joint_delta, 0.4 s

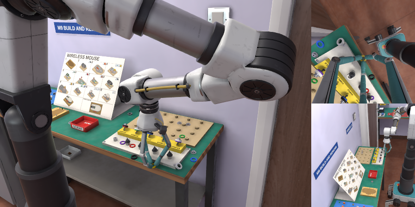R joints 49 59 -104 136 37 -75 -37, 284 -184 12, 0 0 -100, -58 82 0, 11, tips 0 -11 199, 10 6 199, -11 6 199. Torso joints 486. Camera -268 -622 545, 73 55 -40, 58 -81 -5

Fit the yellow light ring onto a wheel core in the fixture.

R504502502506505495500489t500510497i486492495m514492495
